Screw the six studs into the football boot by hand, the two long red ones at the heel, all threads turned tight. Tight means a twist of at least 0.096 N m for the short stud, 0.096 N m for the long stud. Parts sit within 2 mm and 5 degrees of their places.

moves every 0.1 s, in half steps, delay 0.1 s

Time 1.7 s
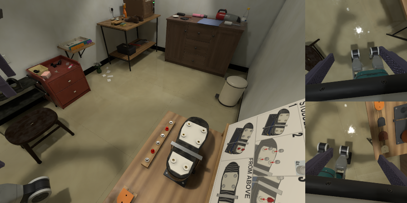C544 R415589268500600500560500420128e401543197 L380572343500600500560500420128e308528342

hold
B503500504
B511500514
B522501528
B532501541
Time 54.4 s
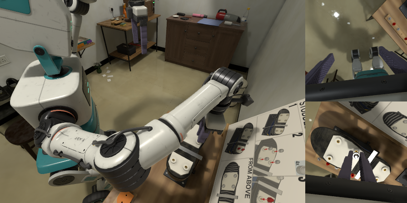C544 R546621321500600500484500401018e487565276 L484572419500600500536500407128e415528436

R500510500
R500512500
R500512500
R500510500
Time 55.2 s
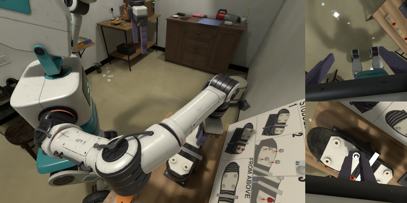C544 R546626321500600500484500401018e487567275 L484572419500600500536500407128e415528436

hold
R500500500
hold
hold
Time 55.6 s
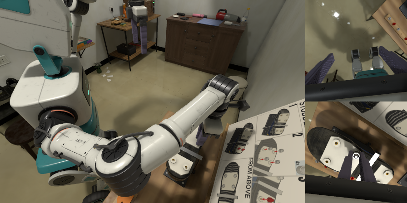C544 R546626321500600500484500401018e487567275 L484572419500600500536500407128e415528436

hold
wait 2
R500500500500520500500
R500500500500544500500
R500500500500572500500
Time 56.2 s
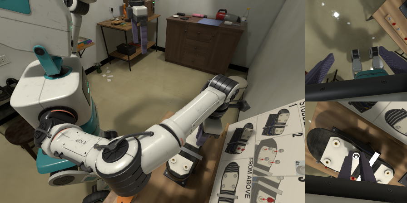C544 R546626321500600500468500405018e487567275 L484572419500600500536500407128e415528436

R500500500500596500500
R500500500500606500500e496488503
R500500500500608500500
R500500500500610500500
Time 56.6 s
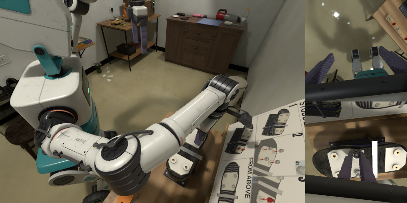C544 R546626321500600500411500455018e487565276 L484572419500600500536500407128e415528436

R500500500500610500500e495488504
R500500500500608500500
R500500500500608500500e500500500
R500500500500608500500
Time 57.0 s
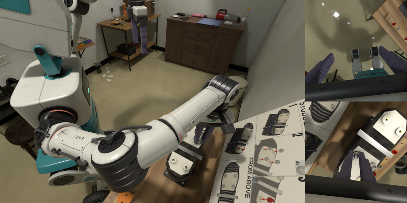C544 R546626321500600500404500527018e486564276 L484572419500600500536500407128e415528436

R500500500500608500500
R500500500500608500500e503504499
R500500500500608500500
R500500500500610500500
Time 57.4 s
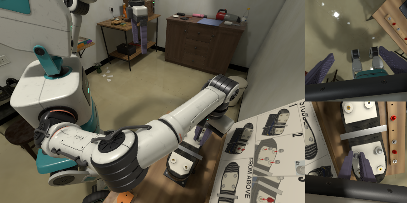C544 R546626321500600500455500589018e486564276 L484572419500600500536500407128e415528436

R500500500500610500500
R500500500500608500500e501504498
R500500500499608502500
R500500500500608500500
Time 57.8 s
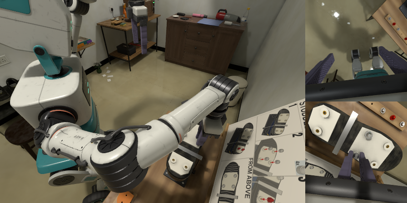C544 R546626321500600500546500589018e486564276 L484572419500600500536500407128e415528436

R500500500500608500500e501502498
R500500500500610500500
R500500500500610500500
R500500500499608502500
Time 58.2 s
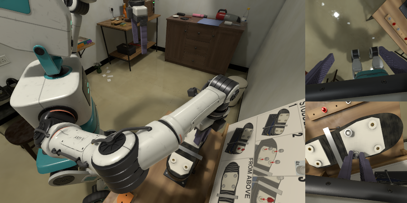C544 R546626321500600500594500535018e486563276 L484572419500600500536500407128e415528436

R500500500499604502500e502504501
R500500500500582500500
R500500500500556500510
R500500500500530500500
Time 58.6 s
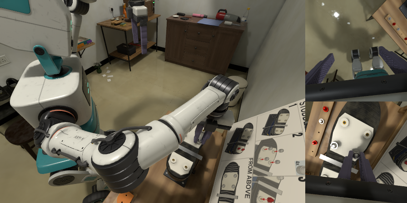C544 R546626321500600500595500467018e486563276 L484572419500600500536500407128e415528436

hold
hold
hold
hold
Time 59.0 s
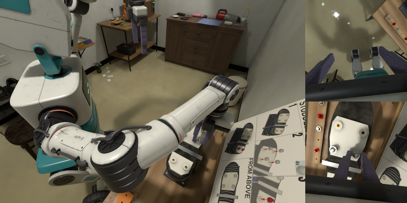C544 R546626321500600500591500460028e486563276 L484572419500600500536500407128e415528436

R500500500500498500500
R500500500500484500500
R500500500500462500500
R500500500500432500500
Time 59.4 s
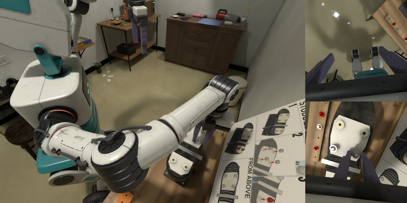C544 R546626321500600500596500473028e486564276 L484572419500600500536500407128e415528436

R500500500500406500500
R500500500500394500500
R500500500500390500500
R500500500500390500500
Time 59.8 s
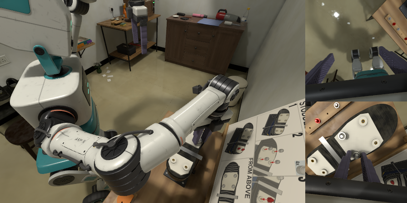C544 R547626321500600500587500549028e487567275 L484572419500600500536500407128e415528436

R500500500500392500500e500502500
R500500500500392500500
R500500500500392500500
R501500498500392500500
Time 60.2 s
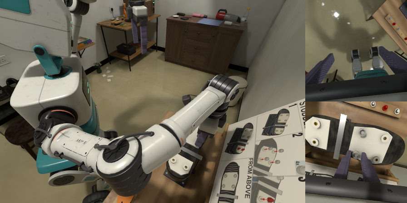C544 R546626321500600500523500597028e488568275 L484572419500600500536500407128e415528436

R500500500500392500500
R499500502502392501500
R500500500502392501500e501504498
R501500498501392498500
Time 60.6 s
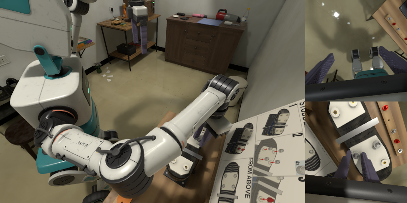C544 R547626321500600500435500576028e489570275 L484572419500600500536500407128e415528436

R500500500501390498500
R500502500500390500500
R500500500500392500500
R500500500500392500500e502504501
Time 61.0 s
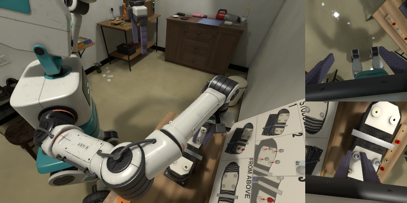C544 R547626321500600500401500512028e489572274 L484572419500600500536500407128e415528436

R500500500500392500500
R500500500500392500500
R500500500500392500500
R500500500500392500500e503498504
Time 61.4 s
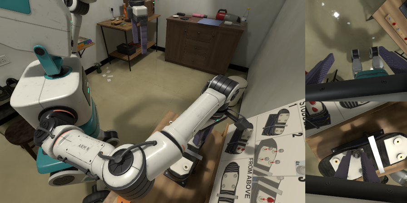C544 R547626321500600500432500427028e489574274 L484572419500600500536500407128e415528436

R500500500500392500500
R500500500500390500500
R500500500500396500494
R500500500500422500500
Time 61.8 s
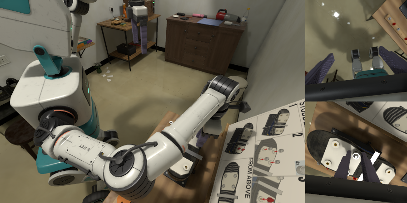C544 R547626321500600500497500400028e490574274 L484572419500600500536500407128e415528436

R500500500500450500500
R500500500500474500500
hold
hold
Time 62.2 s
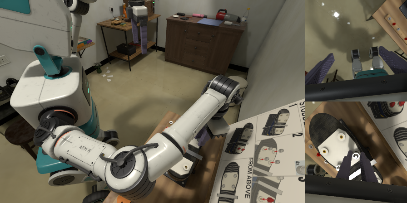C544 R547626321500600500521500402022e490575274 L484572419500600500536500407128e415528436

R500500500500502500491
hold
R500500500500500500492
hold
R500500500500500500492
hold
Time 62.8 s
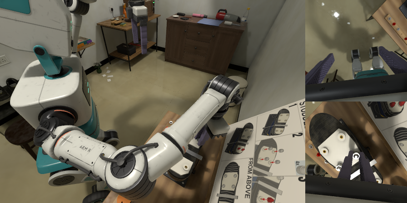C544 R547626321500600500520501402018e490575274 L484572419500600500536500407128e415528436

hold
R500500500500536500500
R500500500500574500500e499490502
R500500500500594500500
R500500500500602500500
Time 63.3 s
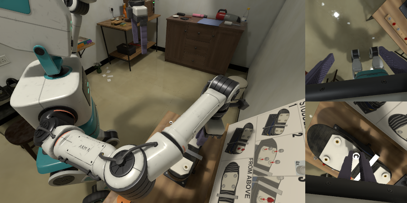C544 R547626321500600500474500404018e490574274 L484572419500600500536500407128e415528436

R500500500500606500500
R500500500499608502500
R500500500499610502500e498490504
R500500500500610500500
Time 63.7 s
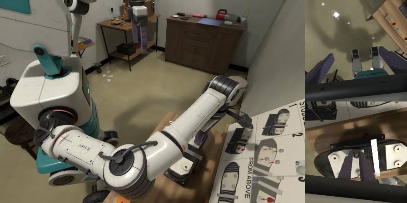C544 R546626321500600500411500455018e489573274 L484572419500600500536500407128e415528436

R500500500500608500500
R500500500500608500500
R500500500500608500500
R500500500500608500500e496486503
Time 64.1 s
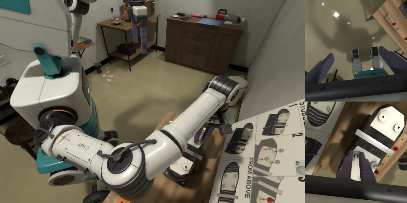C544 R546626321500600501411500545018e489572274 L484572419500600500536500407128e415528436

R500500500500608500500
R500500500499610502500
R500500500499610502500
R500500500500608500500
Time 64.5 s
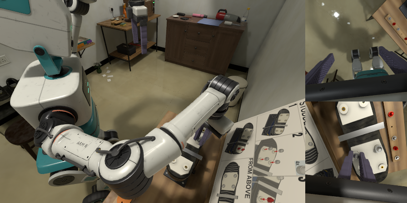C544 R546626321499600500464500593018e488570275 L484572419500600500536500407128e415528436

R502500501500608500500
R500500500500608500500e496486503
R500500500498608499500
R500500500498608499500
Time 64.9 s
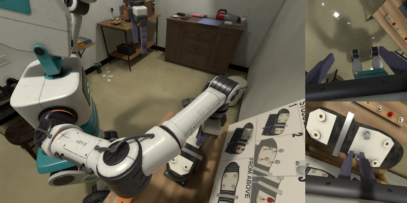C544 R546626321500600500554500584018e488568275 L484572419500600500536500407128e415528436

R500500500500610500500
R500500500500610500500
R500500500500608500500e497486505
R500500500500606500500
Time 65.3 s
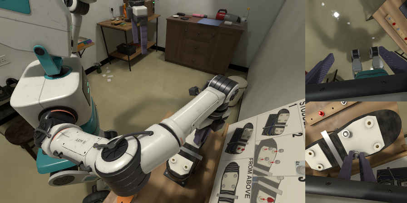C544 R546626321500600500596500526018e487566276 L484572419500600500536500407128e415528436

R500500500500598500500
R500500500500582500510
R500500500500548500500
R500500500500516500500
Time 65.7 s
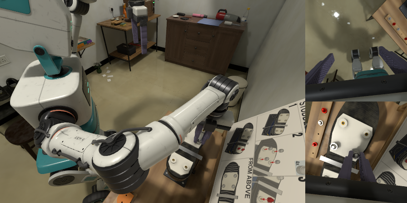C544 R546626321500600500594500467028e486564276 L484572419500600500536500407128e415528436

hold
R500500500500494500500
R500500500500462500500
R500500500500428500500
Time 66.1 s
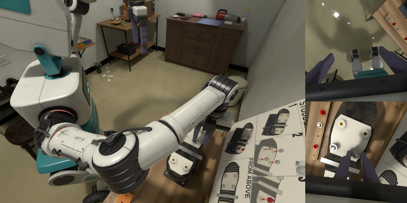C544 R546626321500600500598500479028e487565276 L484572419500600500536500407128e415528436

R501500498500406500500
R500500500500396500500e503506499
R500500500500392500500
R500500500500392500500
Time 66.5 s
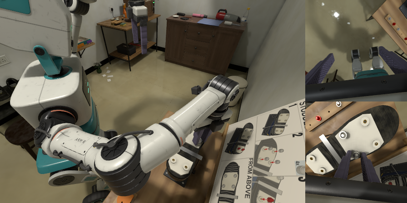C544 R547626321500600500585500553028e487566276 L484572419500600500536500407128e415528436

R501502498500392500500
R500500500500392500500
R500500500500392500500e501504498
R500500500500390500500
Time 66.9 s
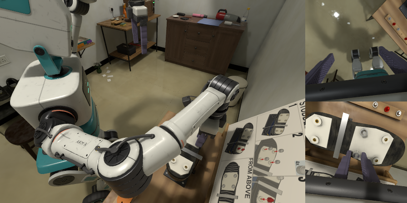C544 R547626321500600500518500598028e488569275 L484572419500600500536500407128e415528436

R500500500500390500500
R500500500500392500500
R500500500502392501500
R500500500502392501500e500502500
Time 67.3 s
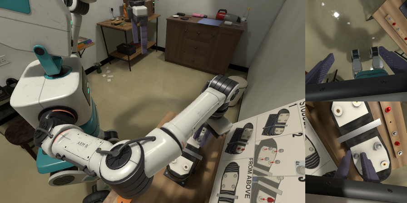C544 R547626321500600500438500579028e489571275 L484572419500600500536500407128e415528436

R500500500500392500500
R499500502500392500500
R500500500500392500500
R501500498500390500500
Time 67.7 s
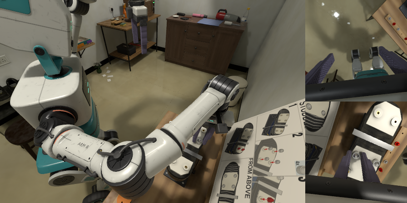C544 R547626321500600500400500507028e489572275 L484572419500600500536500407128e415528436

R500500500500390500500e500500500
R500502500500392500500
R500500500500392500500
R500500500500392500500
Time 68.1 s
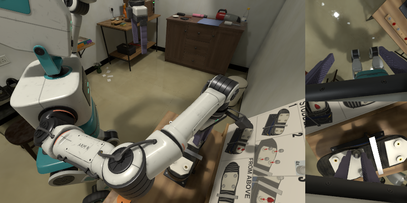C544 R547626321500600500436500423028e489573275 L484572419500600500536500407128e415528436

R500500500502392501500
R500500500500392500494
R500500500500400500500e500500500
R500500500500416500500
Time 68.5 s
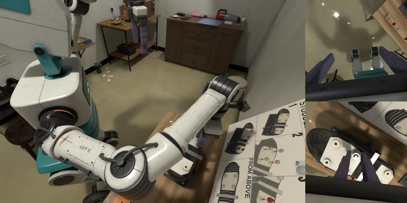C544 R547626321500600500501500400028e490574274 L484572419500600500536500407128e415528436

R500500500500450500500
R500500500
R500500500500498500500
R500500500500500500491
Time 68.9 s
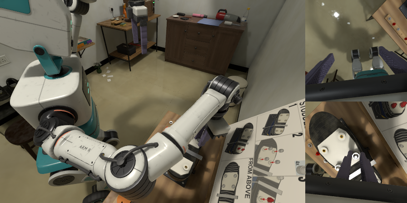C544 R547626321500600500523500403019e490575274 L484572419500600500536500407128e415528436

R500500500
hold
hold
R500500500500536500492
R500500500500574500500
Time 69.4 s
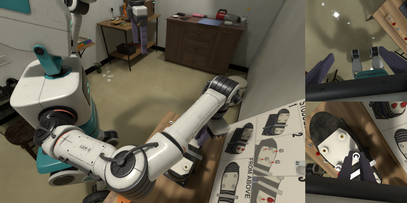C544 R547626321500600500504500400018e490575274 L484572419500600500536500407128e415528436

R500500500500594500500
R500500500500604500500e497490501
R500500500500608500500
R500500500500608500500
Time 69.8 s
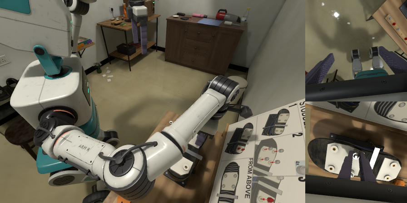C544 R547626321500600500431500427018e489573274 L484572419500600500536500407128e415528436

R500500500500608500500
R500500500499608502500
R500500500499608502500e498490504
R500500500500610500500
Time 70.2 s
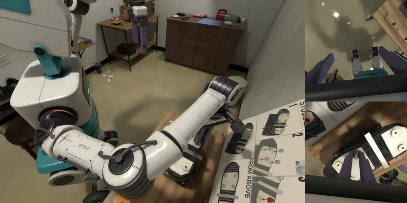C544 R546626321500600500400500492018e489572274 L484572419500600500536500407128e415528436

R500500500500610500500
R500500500500608500500
R500500500500608500500e497490501
R500500500500608500500
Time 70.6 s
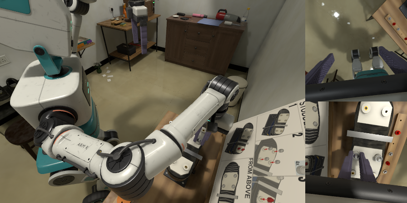C544 R546626321500600500427500569018e488571274 L484572419500600500536500407128e415528436

R500500500499608502500
R500500500499610502500
R500500500500610500500e496488503
R500500500500608500500
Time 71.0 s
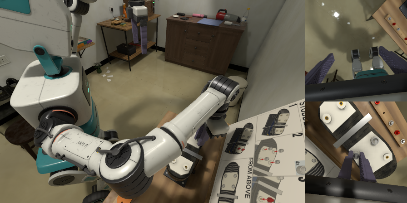C544 R546626321500600500503500600018e488569275 L484572419500600500536500407128e415528436

R500500500500608500500
R500500500498608499500
R500500500500608500500
R500500500500608500500e496488503
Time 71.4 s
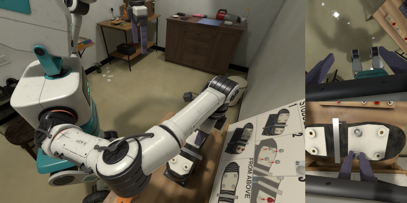C544 R546626321500600500576500565018e487568275 L484572419500600500536500407128e415528436

R500500500499610502500
R500500500500608500500
R500500500500598500500
R500500500499582502510
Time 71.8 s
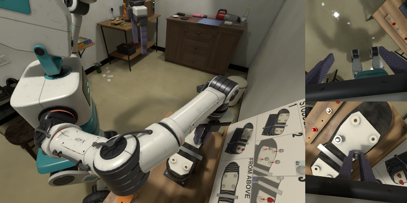C544 R546626321500600500599500483018e487565276 L484572419500600500536500407128e415528436

R500500500500548500500
R500500500500516500500
hold
hold
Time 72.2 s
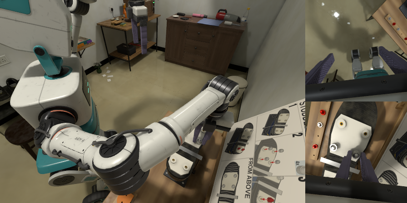C544 R547626321500600500595500469028e487565276 L484572419500600500536500407128e415528436

hold
R500500500500494500500
R500500500500464500500e501496503
R501500498500430500500
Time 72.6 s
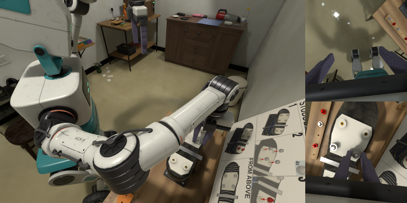C544 R547626321500600500599500488028e487565276 L484572419500600500536500407128e415528436

R500500500500408500500
R500500500500396500500
R500500500500392500500
R500500500500392500500
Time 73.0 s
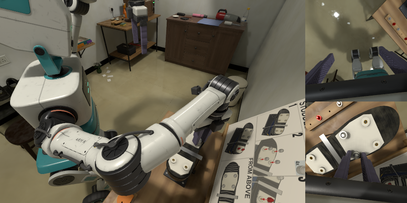C544 R546626321500600500578501563028e488567276 L484572419500600500536500407128e415528436

R500500500500392500500e499504497
R500500500503392499500
R500500500502392501500
R501500498500392500500
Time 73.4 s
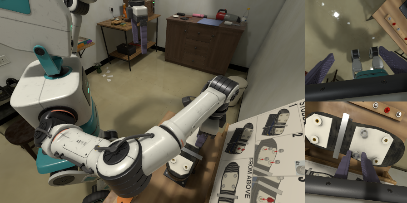C544 R546626321499600500516500599028e488569275 L484572419500600500536500407128e415528436

R500500500501390498500
R500500500501390498500e501502498
R500500500500392500500
R499500502500392500500
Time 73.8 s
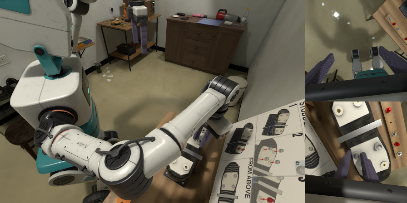C544 R547626321500600500437500578028e488570275 L484572419500600500536500407128e415528436

R500502500500392500500
R500500500500392500500
R500500500500392500500
R500500500500392500500e500502500
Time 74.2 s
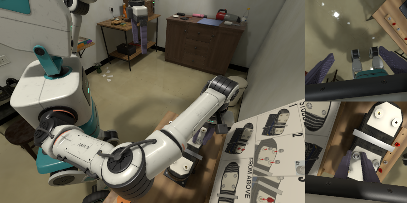C544 R546626321500600500400500506028e489573274 L484572419500600500536500407128e415528436

R501500498500392500500
R500498500500392500500
R500500500500392500500
R500500500500390500500
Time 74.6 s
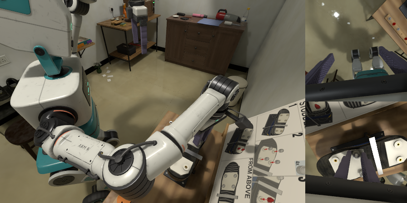C544 R547626321500600500437500423028e489574274 L484572419500600500536500407128e415528436

R500500500500390500500e500500500
R500500500500394500494
R500500500500402500500
R500502500500418500500
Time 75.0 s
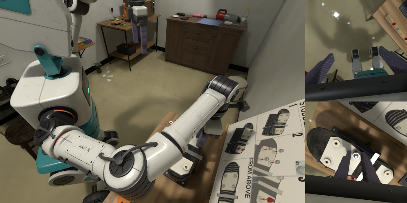C544 R546626321500600500502500400028e490575274 L484572419500600500536500407128e415528436

R500500500500452500500
R500498500500484500500
R500500500
R500500500500500500491
